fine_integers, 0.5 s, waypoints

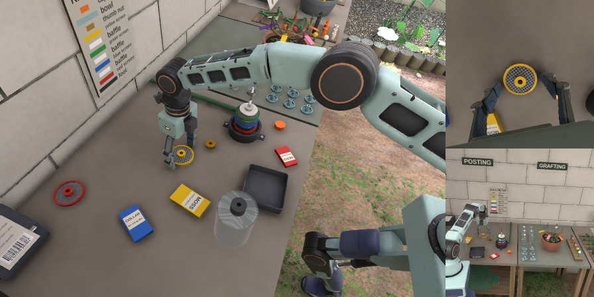R 690 -149 21, -1 0 -100, -22 -98 0, 92. Base. Camera 468 301 666, 13 -62 -78, -95 -30 8
68994,-14860,2097,31214,-3445,-77,9242,0,0,0

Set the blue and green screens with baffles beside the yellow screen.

68474,-15525,11119,31225,-3656,211,8944,-4,11,0
